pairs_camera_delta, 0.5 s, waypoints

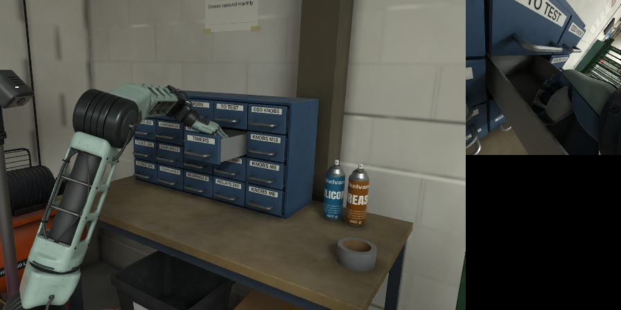R -65 -36 1312, 19 85 50, 98 -11 -19, 57, tips 13 5 105, 18 75 105, 3 74 105, -11 74 102, -23 76 92. Camera 1363, 2 -97 -22

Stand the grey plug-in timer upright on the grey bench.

position x=+0 y=+0 z=+0 grip=-34 thumb thumb_x=+0 thumb_y=+14 thumb_z=+0 index index_x=+0 index_y=-12 index_z=+1 middle middle_x=+0 middle_y=-12 middle_z=+1 ring ring_x=+0 ring_y=-11 ring_z=+0 little little_x=+0 little_y=-10 little_z=+1
